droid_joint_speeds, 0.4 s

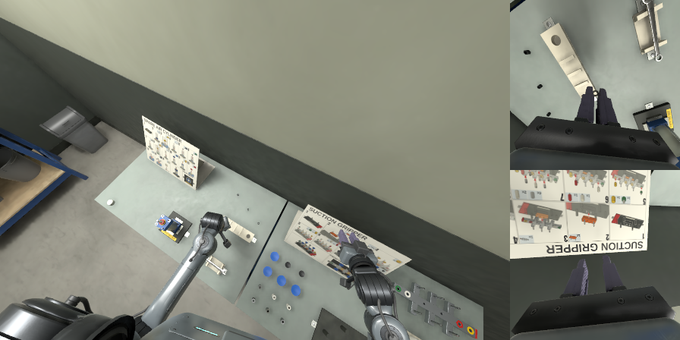R joints -38 12 11 136 -21 -51 27, 364 -300 314, 71 0 -71, 0 100 0, 30. L joints -24 3 -13 107 17 -82 35, 280 198 116, 0 0 -100, -62 78 0, 11. Torso joints 700. Base. Head 15 64. Camera 220 16 992, 42 11 -90, 26 -97 0

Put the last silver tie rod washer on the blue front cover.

[0.00, 0.00, 0.00, 0.00, 0.00, 0.00, 0.00, 0.68, -0.13, -0.06, 0.24, 0.29, 0.52, -0.15, 0.53, 0.91, 0.000, 0.000, 0.000, 0.000, 0.00, 0.00]
